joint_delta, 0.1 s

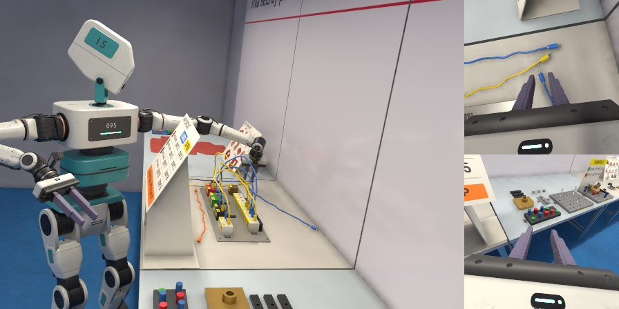R joints 107 86 -114 117 -123 26 36, 576 -357 206, 85 23 -47, 26 -96 0, 44. L joints 84 70 -100 41 -105 89 114, 322 767 55, -37 29 -88, 63 78 0, 32. Torso joints 385. Base. Camera 1612 -978 752, -61 75 -25, 75 65 11

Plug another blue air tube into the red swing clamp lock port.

R500499500500500500500500 L498503501504500495504500 B500500500
